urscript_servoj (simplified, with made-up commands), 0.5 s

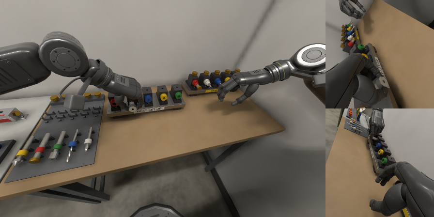R joints 94 84 -58 95 134 -81 -46, 457 -366 96, 0 28 -96, 44 86 25, 40, tips 15 19 125, 23 74 125, 6 75 125, -10 40 66, -21 39 60. L joints 119 32 -86 102 106 -60 -24, 507 -4 72, 21 0 -98, 2 100 0, 11, tips 16 -29 124, 15 -65 125, 6 -45 63, -10 -43 56, -22 -42 51. Torso joints 118. Base. Head -15 31. Camera 218 -25 361, 66 -22 -72, -24 -97 7
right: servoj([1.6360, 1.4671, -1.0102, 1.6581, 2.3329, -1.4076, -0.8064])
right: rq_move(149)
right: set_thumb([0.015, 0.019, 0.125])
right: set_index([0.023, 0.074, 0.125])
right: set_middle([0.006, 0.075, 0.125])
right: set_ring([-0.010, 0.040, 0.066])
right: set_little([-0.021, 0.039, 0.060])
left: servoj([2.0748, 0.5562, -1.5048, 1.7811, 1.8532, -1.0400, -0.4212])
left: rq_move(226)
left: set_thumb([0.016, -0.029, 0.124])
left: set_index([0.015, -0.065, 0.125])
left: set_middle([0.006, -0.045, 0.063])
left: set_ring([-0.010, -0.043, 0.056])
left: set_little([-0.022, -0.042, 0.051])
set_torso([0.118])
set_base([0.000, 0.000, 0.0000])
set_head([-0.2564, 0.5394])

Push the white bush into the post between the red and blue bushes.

right: servoj([1.6362, 1.4647, -1.0105, 1.6565, 2.3314, -1.4078, -0.8057])
right: rq_move(148)
right: set_index([0.024, 0.074, 0.125])
right: set_ring([-0.009, 0.040, 0.066])
right: set_little([-0.021, 0.039, 0.059])
left: servoj([2.0712, 0.5544, -1.5054, 1.7675, 1.8452, -1.0377, -0.4263])
left: rq_move(255)
left: set_thumb([0.018, -0.051, 0.117])
left: set_index([0.019, -0.044, 0.117])
left: set_little([-0.021, -0.041, 0.052])
set_base([0.000, 0.000, -0.0001])
